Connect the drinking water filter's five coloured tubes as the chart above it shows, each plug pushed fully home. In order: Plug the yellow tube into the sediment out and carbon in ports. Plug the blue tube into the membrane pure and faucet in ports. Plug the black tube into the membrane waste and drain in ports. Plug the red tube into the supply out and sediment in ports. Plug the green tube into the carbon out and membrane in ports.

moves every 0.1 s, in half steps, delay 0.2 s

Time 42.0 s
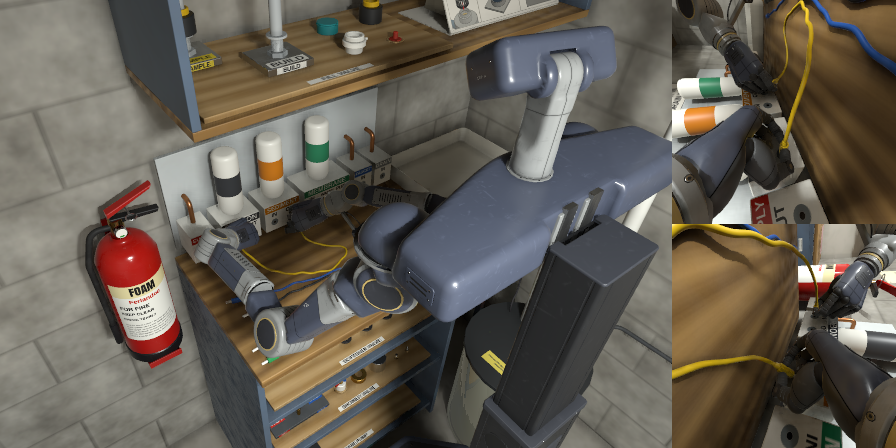C540 R471750542455568558421500439002t519534607i518556608m506545562r490543556l478542551e582703496 L434743514459569560417500444003t517466607i518443608m506454562r490456556l478458551e476704409

R501492497
R501492497
R502496499
R499498503
R498498505
R501492502t500506497
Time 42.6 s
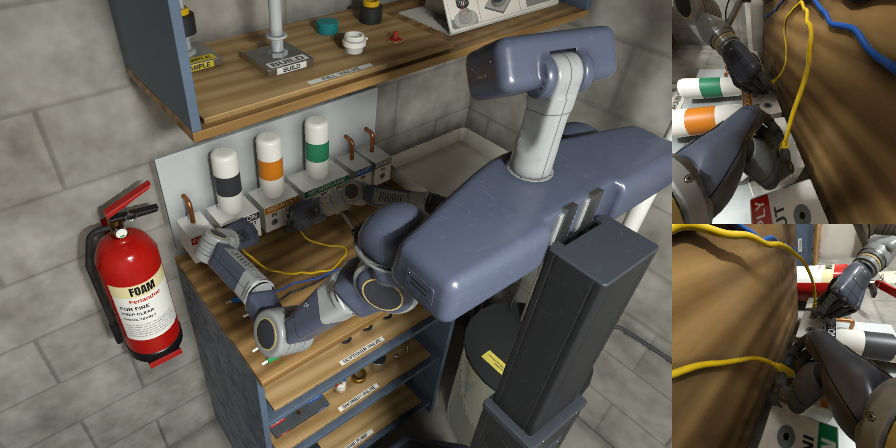C540 R471750542455568558421500439002t519533607i518556608m506545562r490543556l478542551e582703497 L434743514459569560417500444003t517466607i518443608m506454562r490456556l478458551e476704409

R505490496
R506488493t499507496i501492496
R504488494t499506497i501493496
R503488497
R502488499t501506497
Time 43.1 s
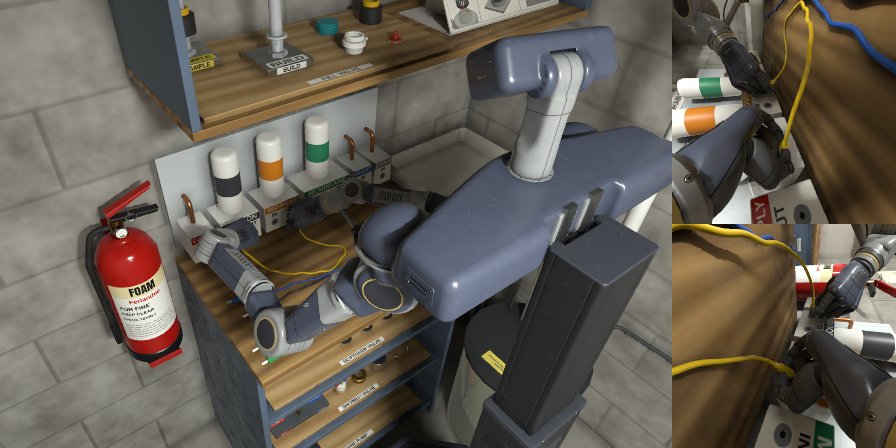C540 R471747541455568558421500439002t517534606i518556608m506545562r490543556l478542551e583703497 L434743514459569560417500444003t517466607i518443608m506454562r490456556l478458551e476704409

R500488500
R501488502
R500486500
R500486500
R499490503
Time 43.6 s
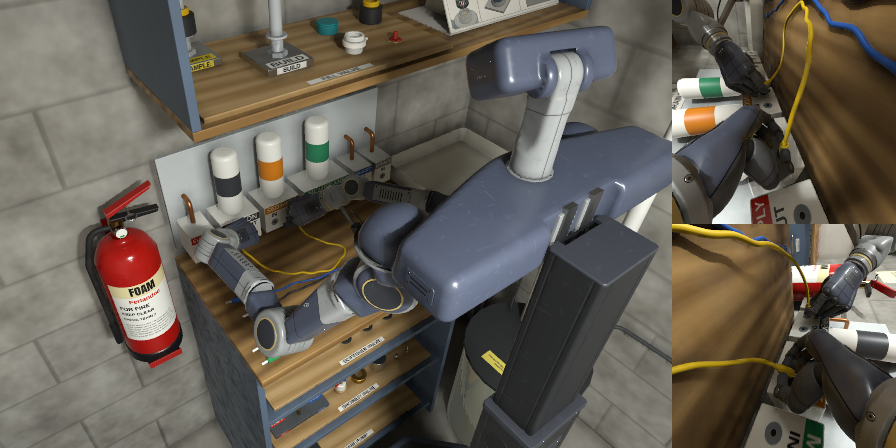C540 R470744541455568558421500439002t517534607i518556608m506545562r490543556l478542551e583702497 L434743514459569560417500444003t517466607i518443608m506454562r490456556l478458551e476704409

R498496505
R500498504
Lt502488494
hold
L501496502
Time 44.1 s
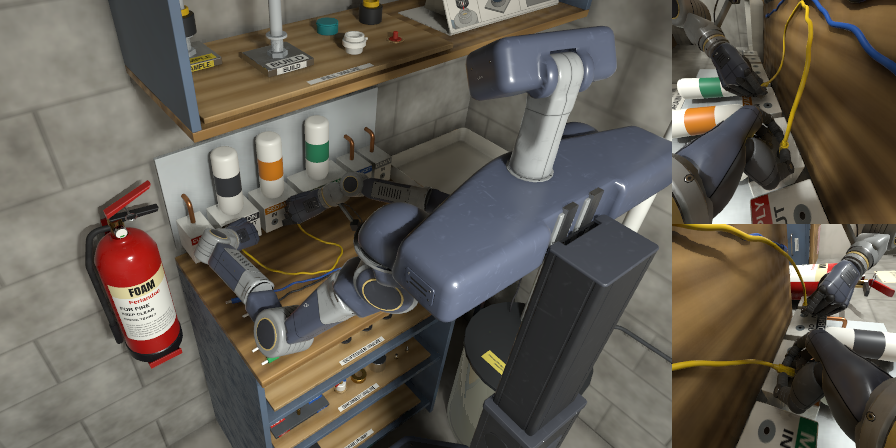C540 R470743542455568558421500439002t518534607i518556608m506545562r490543556l478542551e582701498 L434743514459569560417500444003t517466607i518443608m506454562r490456556l478458551e476704409

hold
hold
hold
hold
hold
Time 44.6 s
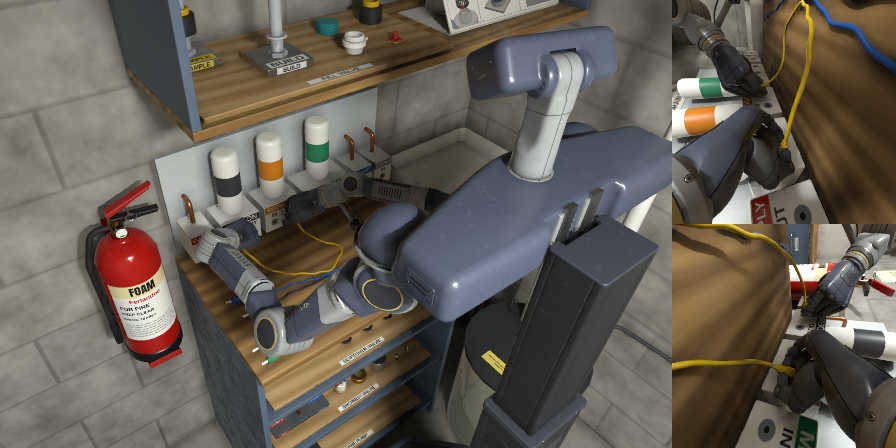C540 R470743542455568558421500439002t518534607i518556608m506545562r490543556l478542551e582701498 L434743514459568560417500444003t518467607i518443608m506454562r490456556l478458551e476704409

hold
hold
hold
hold
hold
